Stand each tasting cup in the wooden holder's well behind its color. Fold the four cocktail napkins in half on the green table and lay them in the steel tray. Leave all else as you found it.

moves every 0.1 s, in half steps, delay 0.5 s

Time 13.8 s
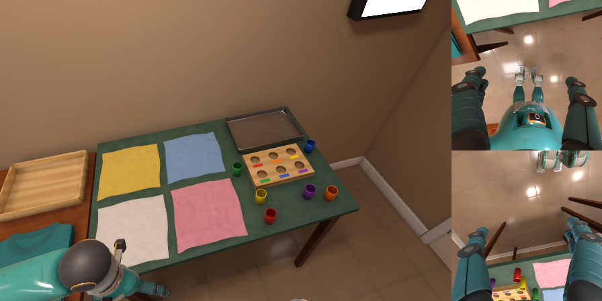C548 R525663260499600500400499495126t500425646i512574647m488574647e579610209 L442656279500600499600500505126t500575645i512426647m488426647e374612254

hold
R500502500 L500502500
Re500494500 Le498496500
Re500484500 Le498490500
Re500476498 L500502500e498484498
R500504500e498470498 Le498482498
Re498464498 Le498478498
Re496456496 L500502502e498474498
Re492448497 Le498470496
Re488442497 Le499468494
Re484438498 Le499466494
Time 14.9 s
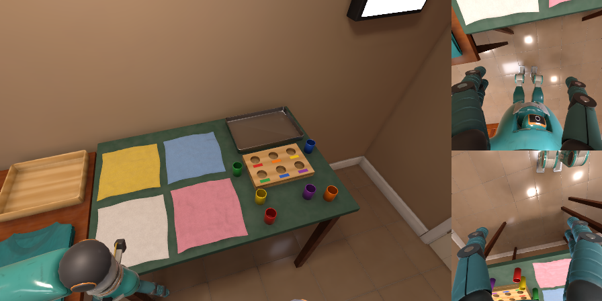C548 R525663260499600500400499495126t500425646i512574647m488574647e579607209 L442656279500600499600500505126t500575645i512426647m488426647e373610254

Re482438498 Le501468492
R500500500e480440498 Le503470492
Re478446500 Le505472491
Re480454500 L500498500e505474489
R498498500e484462500 Le503480492
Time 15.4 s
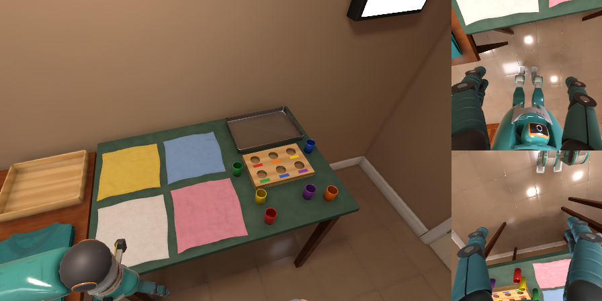C548 R525663260500600500400500495126t500425646i512574647m488574647e576591207 L442656279499600499600501505126t500575645i512426647m488426647e373600253

Re488474501 L500498500
R500496500 L500498500
Re500496498
R500498500
hold
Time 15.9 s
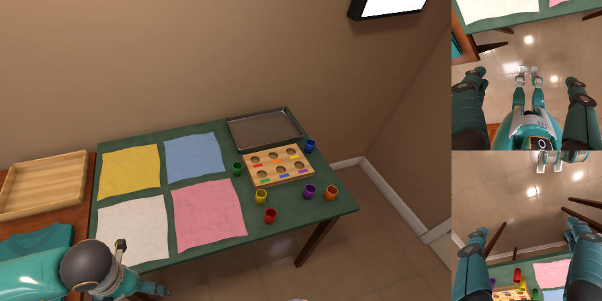C548 R525663260500600500400500495126t500425646i512574647m488574647e572580207 L442656279500600499600501505126t500575645i512426647m488426647e374594251

hold
hold
hold
B501498500
B502496501
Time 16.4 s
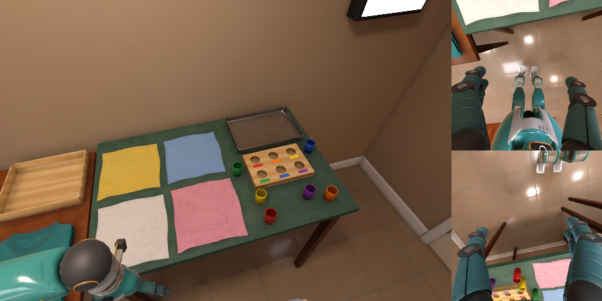C548 R525663260500600500400500495126t500425646i512574647m488574647e570576208 L442656279500600499600500505126t500575645i512426647m488426647e374592250

R502500500 B504494501
B506491502
B507488502
B508486503
B509485503
B511483503
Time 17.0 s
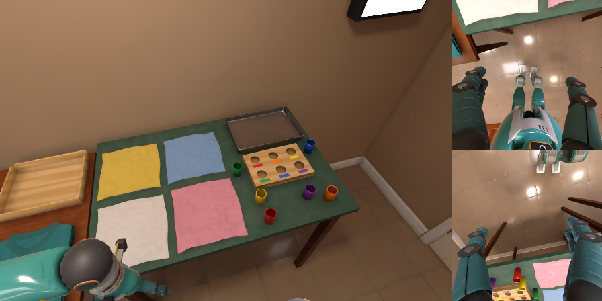C548 R526663261500600500400500495126t500425646i512574647m488574647e571576209 L443656280500600499600500505126t500575645i512426647m488426647e375592251

B513480504
B514478504
B515476505
B516474505
B516472505
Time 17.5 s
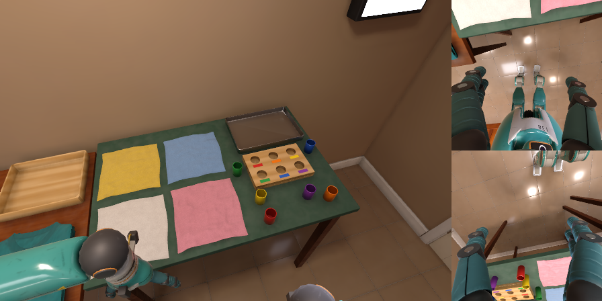C548 R532663266500600500400500494126t500425646i512574647m488574647e576576213 L449656284500600499600500506126t500575645i512426647m488426647e380592254

B518471505
B519469506
B520468507
B521466507
B522465507
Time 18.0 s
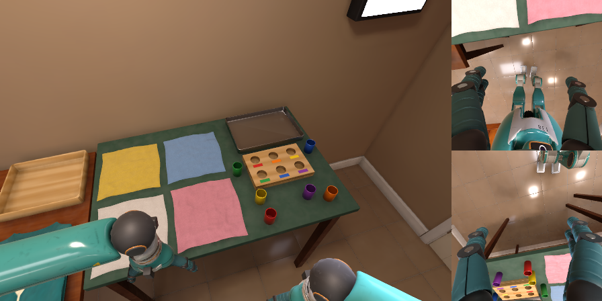C548 R542663276500600500400500492126t500425646i512574647m488574647e587576224 L459656293500600499600500508126t500575645i512426647m488426647e391592261

B522464507
B523463507
B523462507
B524461507
B524460508
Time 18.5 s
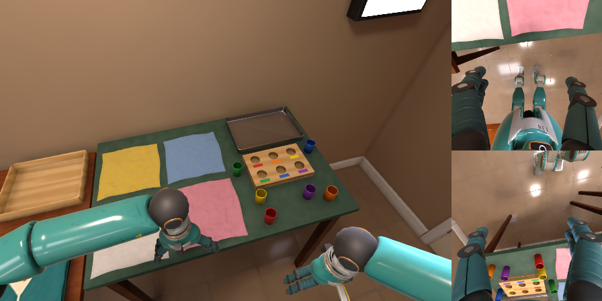C548 R556663289500600500401500490126t500425646i512574647m488574647e602576238 L473656304500600499599500510126t500575645i512426647m488426647e405592271

B525460508
B525460508
B525460508
B525459508
L500500500 B525459507
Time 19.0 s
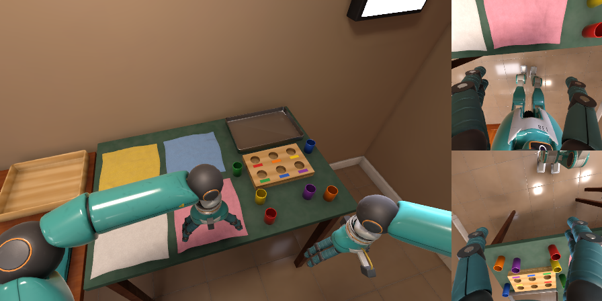C548 R573663306500600500401500487126t500425646i512574647m488574647e620576255 L489656318500600499599500513126t500575645i512426647m488426647e422592283

B525459507
B525460508
B525461508
B524461508
B523462507
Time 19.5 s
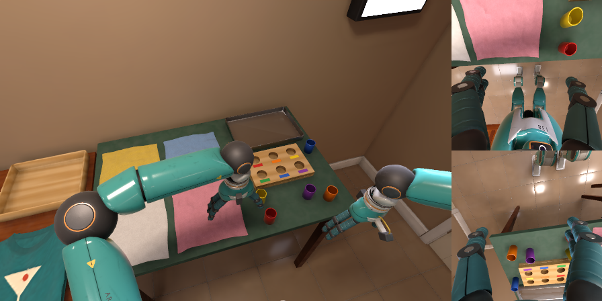C548 R591663326500600500401500484126t500425646i512574647m488574647e642576279 L507656336500600499599500516126t500575645i512426647m488426647e443592299

B523463507
B522464507
B522465507
B521466507
B520467506
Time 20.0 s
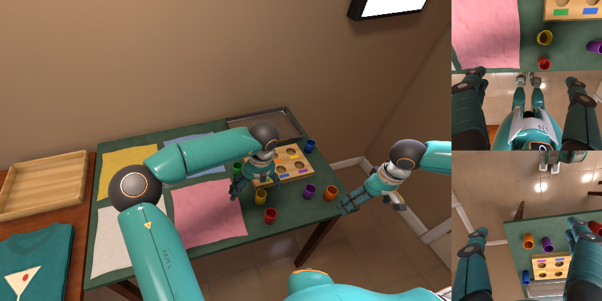C548 R606663342500600500402500481126t500425646i512574647m488574647e656576295 L521656350500600499598500519126t500575645i512426647m488426647e456592310

B519469506
B518471506
B517472505
B516474505
B515476505
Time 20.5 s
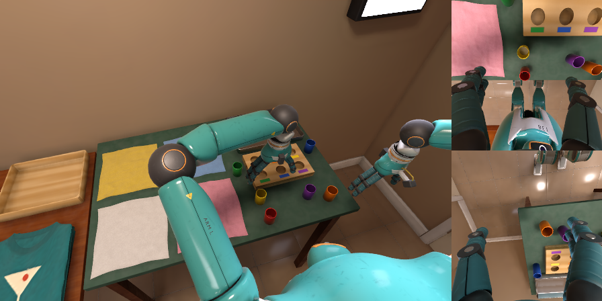C548 R620663359500600500402500479126t500425646i512574647m488574647e671576313 L535656365500600499598500521126t500575645i512426647m488426647e471592323

B514478504
B512480503
B511482503
B510484503
B508486503
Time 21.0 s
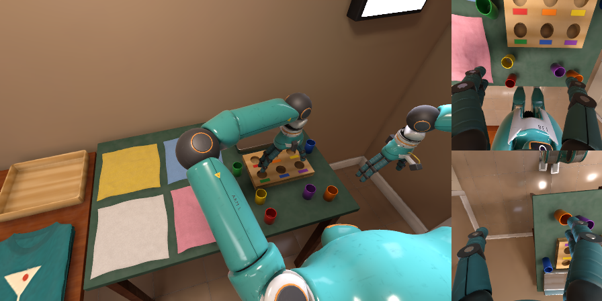C548 R630663373500600500403500477126t500425646i512574647m488574647e683576328 L545656376500600499597500523126t500575645i512426647m488426647e483592334

B507489503
B505491502
B504493501
B503496501
hold
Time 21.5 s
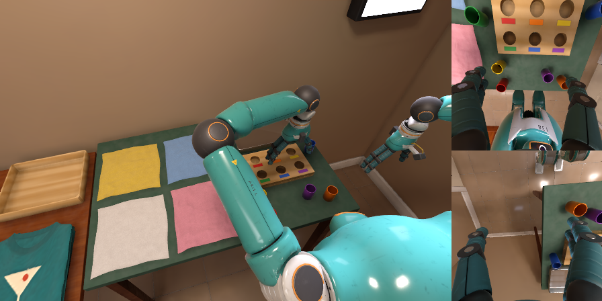C548 R637663382500600500403500476126t500425646i512574647m488574647e691576338 L552656384500600499597500524126t500575645i512426647m488426647e491592342

hold
hold
hold
hold
hold
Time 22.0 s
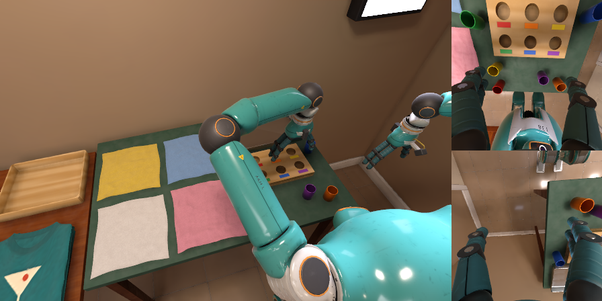C548 R640663385500600500403500475126t500425646i512574647m488574647e694576342 L555656387500600499597500525126t500575645i512426647m488426647e494592345

hold
hold
L497502494500496500500t500493500i500507500m500507500
L495504486500492500500t500488500i500512500m500512500
L490506479500488500500t500489500i500511500m500511500
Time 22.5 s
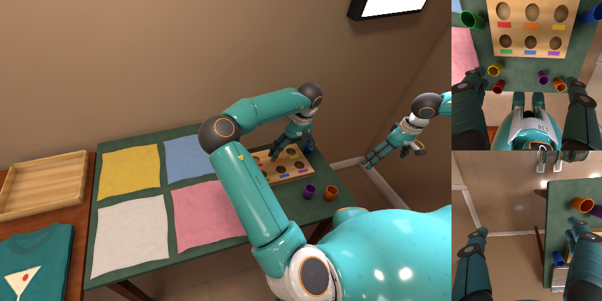C548 R640663385500600500403500475126t500425646i512574647m488574647e694576343 L555656387500600499597500525126t500575645i512426647m488426647e494592345

L485510471500482500500t500491500i500511500m500511500
L482512462500476500500t500493500i500511500m500511500
L480514456500474500500t500494500i500511500m500511500
L477514452500472500500t500494500i500511500m500511500
L477516452498472500500t500494500i500511500m500511500
L477516452498470500500t500493500i500504500m500504500
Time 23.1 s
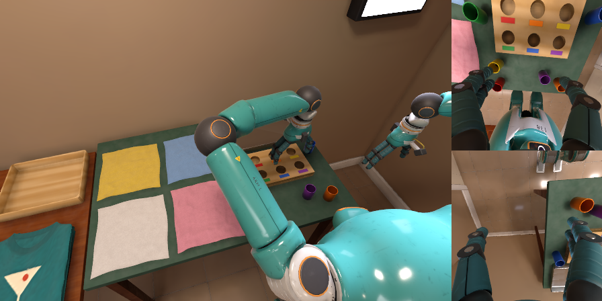C548 R640663385500600500403500475126t500425646i512574647m488574647e694576343 L553657384500600499595500532108t500563646i512438647m488438647e492592343

L477516450500470500500t500492500i500504500m500504500
L477514450500470500500t500491500i500504500m500504500
L477516450498470500500t500500499i500503500m500503500e477492466
L477516452498472500500t500491499i500510499m500510499
L477516452500472500500t500497500i500501500m500501500
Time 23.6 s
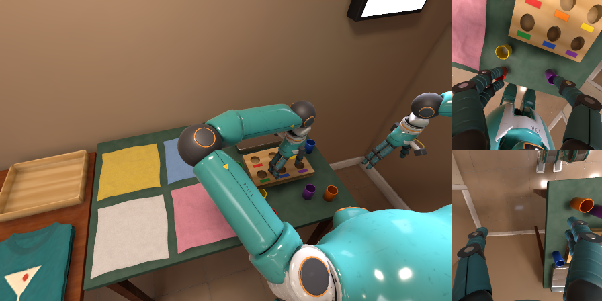C548 R640663385500600500403500475126t500425646i512574647m488574647e694576343 L547661371500600499584501555081t500553646i512455647m488455647e484591336

L477520452500470500500t500497500i500499500m500499500
L477524454500472500500
L480534458498480500500
L485542465498490500500
L490546481500496500500
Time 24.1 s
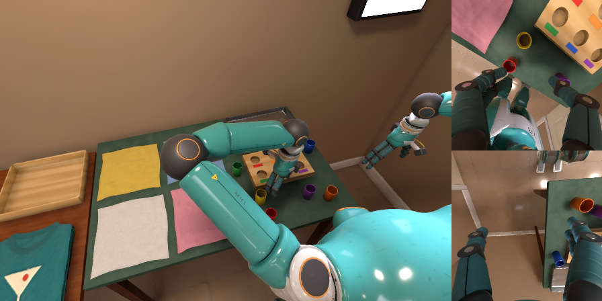C548 R640663385500600500403500475126t500425646i512574647m488574647e694576343 L541665358500600499565501576064t500543645i512462647m488462647e477590327

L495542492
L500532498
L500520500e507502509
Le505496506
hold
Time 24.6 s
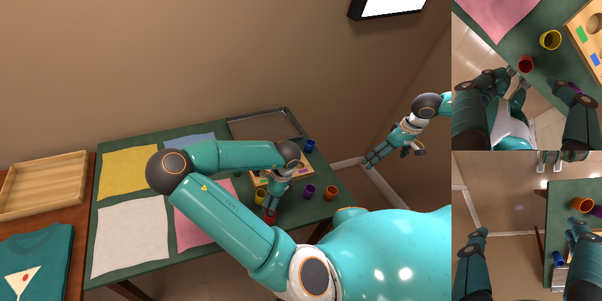C548 R640663385500600500403500475126t500425646i512574647m488574647e694576343 L535675347500600499550501586066t500542646i512459647m488459647e470594321

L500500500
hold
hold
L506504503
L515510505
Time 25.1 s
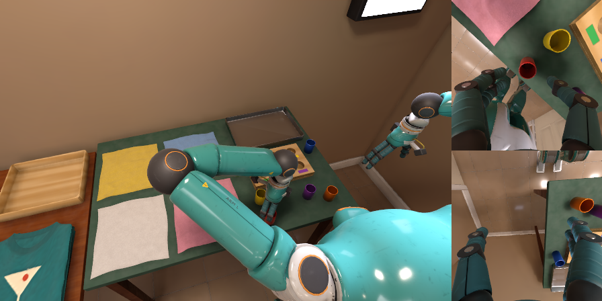C548 R640663385500600500403500475126t500425646i512574647m488574647e694576343 L535680347500600499550501586066t500542646i512459647m488459647e470595323

L521516508498500500500
L523520508
L521522506
L517526504
L510528503
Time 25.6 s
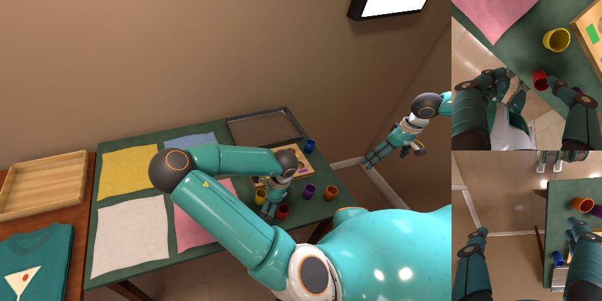C548 R640663385500600500403500475126t500425646i512574647m488574647e694576343 L536680347500600499550501586066t500542646i512459647m488459647e471595323

L504530502
L502532500
L502530500
L500524500
L500516500
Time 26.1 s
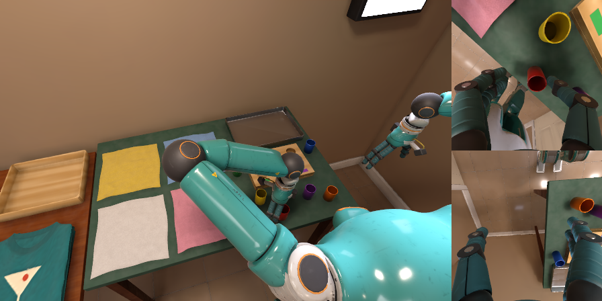C548 R640663385500600500403500475126t500425646i512574647m488574647e694576343 L541686349500600498550502586066t500542646i512459647m488459647e475598332

L500510500
hold
hold
hold
L504498504
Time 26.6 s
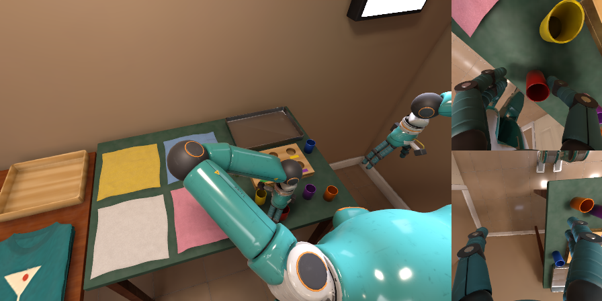C548 R640663385500600500403500475126t500425646i512574647m488574647e694576343 L542694349500600498550502586066t500542646i512459647m488459647e476602336

L511498507
L515500509e520496516
L517500508e520492516
L519500506500498500500
L518500504
L516500502
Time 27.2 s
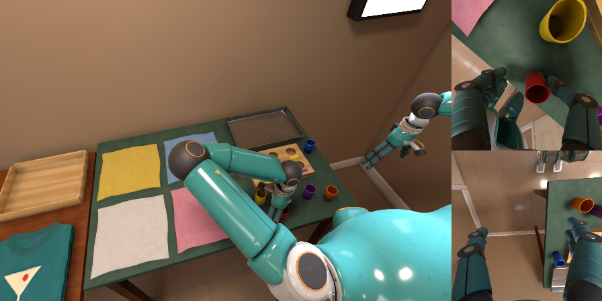C548 R640663385500600500403500475126t500425646i512574647m488574647e694576343 L542694349500600498550502586066t500542646i512459647m488459647e477603336

L512500501
L506500501
hold
hold
hold
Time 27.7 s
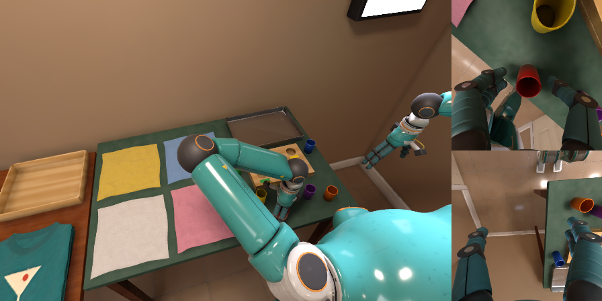C548 R640663385500600500403500475126t500425646i512574647m488574647e694576343 L547694351500600498549502587066t500542646i512459647m488459647e482602341

Lt500495500i500505500m500505500
L500500500500500502500
Lt500495500i500505500m500505500
Lt500495500i500505500m500505500
Lt500495500i500505500m500505500
Lt500495500i500505500m500505500
Lt500495500i500505500m500505500
Lt500495500i500505500m500505500
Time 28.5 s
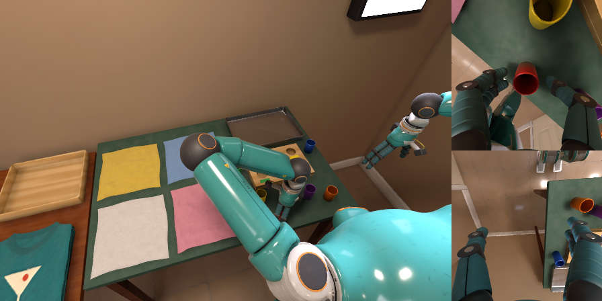C548 R640663385500600500403500475126t500425646i512574647m488574647e694576343 L548694351499600498549502587060t500539646i512462647m488462647e483602342

Lt500495500i500505500m500505500
Lt500495500i500505500m500505500
Lt500495500i500506500m500505500
Lt500495500i500506500m500506500
Lt500499500i500501500m500501500
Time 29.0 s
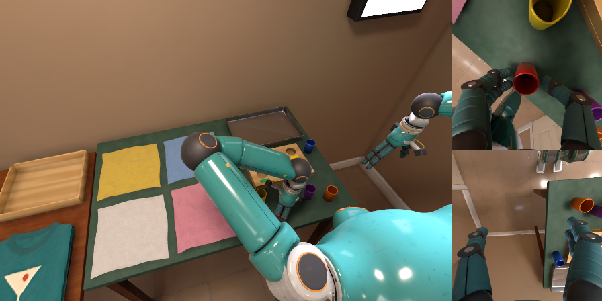C548 R640663385500600500403500475126t500425646i512574647m488574647e694576343 L548694351499600498549502587046t500532646i512469647m488469647e483602342

Lt500496499i500503499m500503499
Lt500492497i500505498m500505498
Lt500490497i500507498m500507498
hold
Li500507498m500508498
hold
Lt500491497
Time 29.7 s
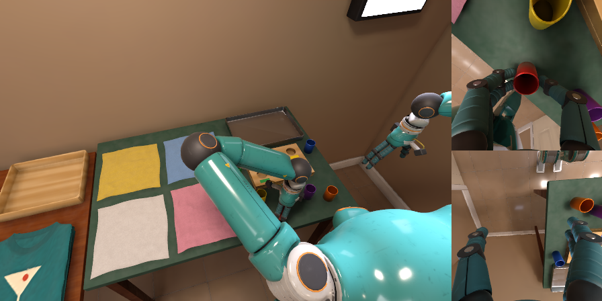C548 R640663385500600500403500475126t500425646i512574647m488574647e694576343 L548694351499600498549502587034t500526646i512476647m488476647e483602342

hold
L500494500
L500484500
L500470500
L500456500
L500444502
L498436504
L494438519
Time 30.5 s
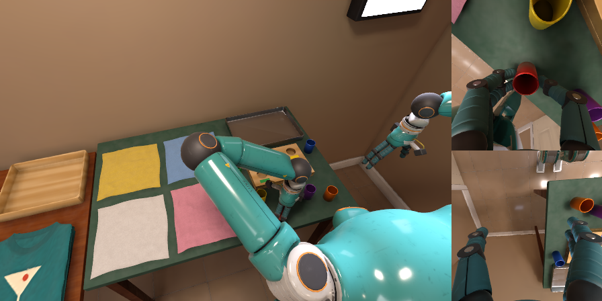C548 R640663385500600500403500475126t500425646i512574647m488574647e694576343 L548694351499600498549502587032t500525645i512476647m488476647e483602342

L490448537e494476480
L482466558e497490490
L475486575e498506502
L472498585e501516512
L472502587e506518518
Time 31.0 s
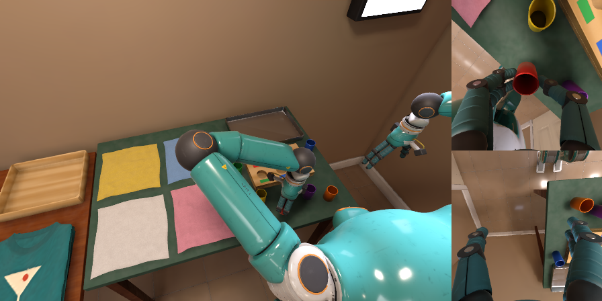C548 R640663385500600500403500475126t500425646i512574647m488574647e694576343 L548680352499600499550502587032t500525645i512476647m488476647e481594336

L472504587e510518521
L472500587e512516521
L472502585e516516525
L472500587
L472502585
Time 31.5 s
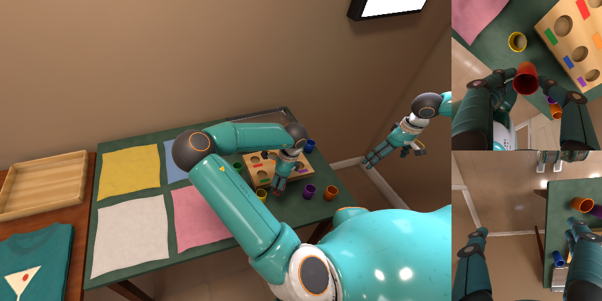C548 R640663385500600500403500475126t500425646i512574647m488574647e694575342 L543674368499600498549502587032t500525645i512476647m488476647e481594336

L474500585502500500500
L475504579
L476508569
L481514554
L488526537
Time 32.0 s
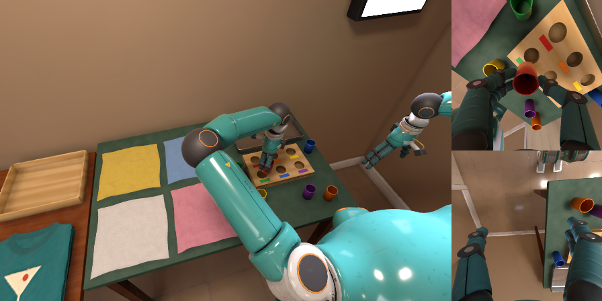C548 R640663385500600500403500475126t500425646i512574647m488574647e694576343 L536675392499600498550503587032t500525645i512476647m488476647e485600342

L494534523
L497540508
L498536502
L500528500
L502516500
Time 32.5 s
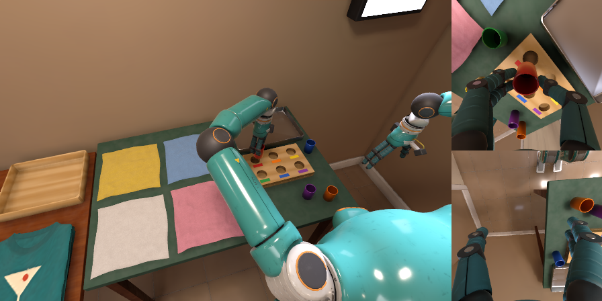C548 R640663385500600500403500475126t500425646i512574647m488574647e694576343 L530676411500600498550502587032t500525645i512476647m488476647e492606350

hold
L500500498
hold
hold
L498502500
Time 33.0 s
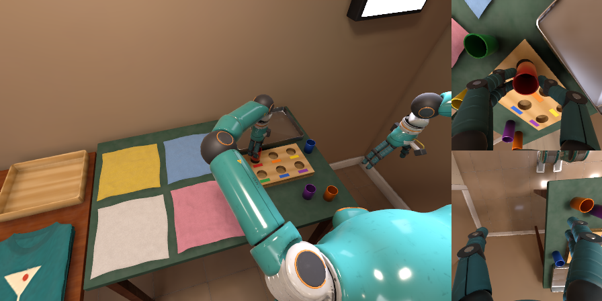C548 R640663385500600500403500475126t500425646i512574647m488574647e694576343 L529686414499600498550502587032t500525645i512476647m488476647e493611352

L498504498
L496504496
hold
L498502498
hold
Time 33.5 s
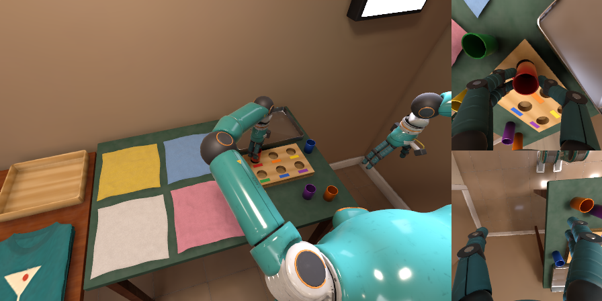C548 R640663385500600500403500475126t500425646i512574647m488574647e694576343 L529686414499600498550502587032t500525645i512476647m488476647e493612352

hold
hold
L500502500
L500504502
L500508502
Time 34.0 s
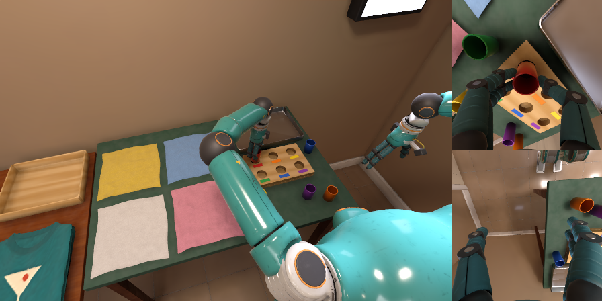C548 R640663385500600500403500475126t500425646i512574647m488574647e694576343 L528687413499600499550502587032t500525645i512476647m488476647e492612352

L500510500
L500510500
L500510500
L500510500
L500510500
L500508500
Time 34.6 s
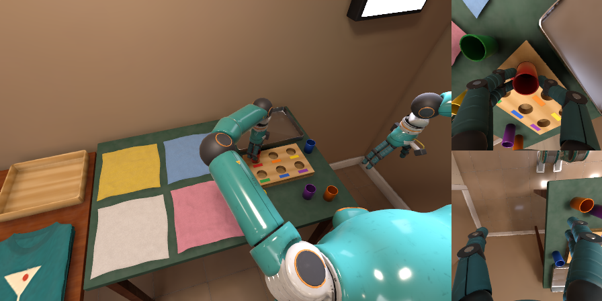C548 R640663385500600500403500475126t500425646i512574647m488574647e694576343 L528689414499600498550502587032t500525645i512476647m488476647e492613352

L500508500
hold
hold
L500504500t500493499i500505499m500506499
Lt500498500i500502500m500502500
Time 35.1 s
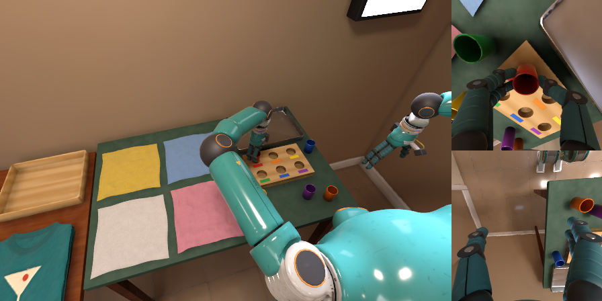C548 R640663385500600500403500475126t500425646i512574647m488574647e694576343 L528691414499600498550502587032t500525645i512476647m488476647e492614352

Lt500501500i500499500m500499500
Lt500502500i500498500m500498500
L500504500t500503500i500497500m500497500
L500500500t500504500i500496500m500496500
L500490500t500511500i500488500m500488500e502488498
L500476500t500511500i500488500m500488500
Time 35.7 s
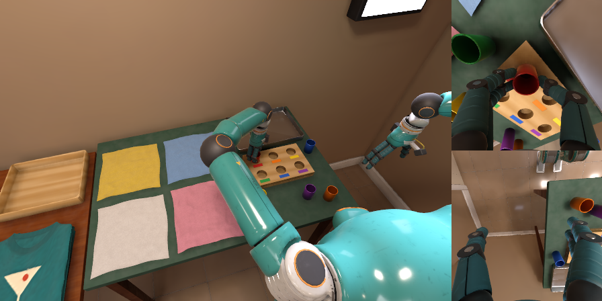C548 R640663385500600500403500475126t500425646i512574647m488574647e694576343 L528692414499600499550502587033t500526646i512476647m488476647e492615352

L500462500
L500454498
L493448495
L483452490
L462470478
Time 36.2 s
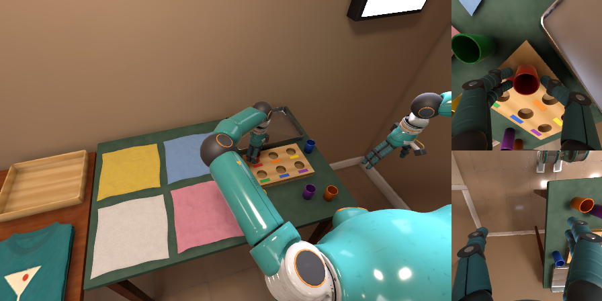C548 R640663385500600500403500475126t500425646i512574647m488574647e694576343 L528690414499600499550502587054t500536646i512465647m488465647e493613352

L444486465
L436496458500502498500
L436500458
L448506465
L461514474
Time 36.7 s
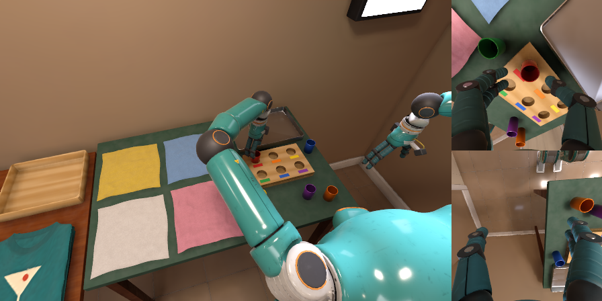C548 R640663385500600500403500475126t500425646i512574647m488574647e694576343 L526679412499600499550501587062t500540646i512461647m488461647e491608350

L479518486
L493518495
L500510500e502500502
Le504494502
hold
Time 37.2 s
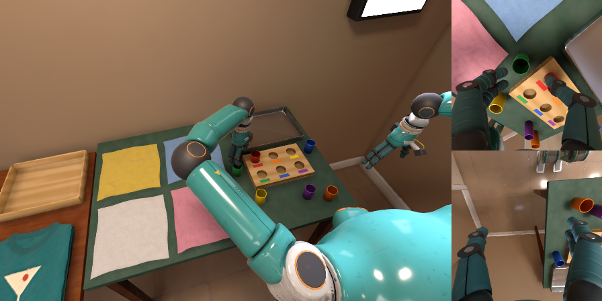C548 R640663385500600500403500475126t500425646i512574647m488574647e694576343 L510679402500600499550501586062t500540646i512461647m488461647e478606339

hold
hold
hold
R504498502500502502500
R508496503
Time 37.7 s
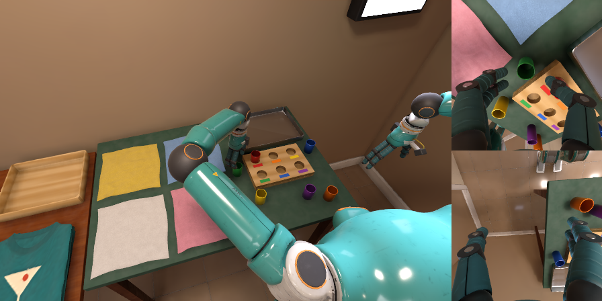C548 R640663385500600500403500475126t500425646i512574647m488574647e694576342 L509682401500600499550501586062t500540646i512461647m488461647e476607337

R513494505502504504500
R513492505503504506500
R515492505503506506500e527516485
R519494506503506508500e529518485
R519494506503506510500
R517494504501506510500
R515500505501504510500
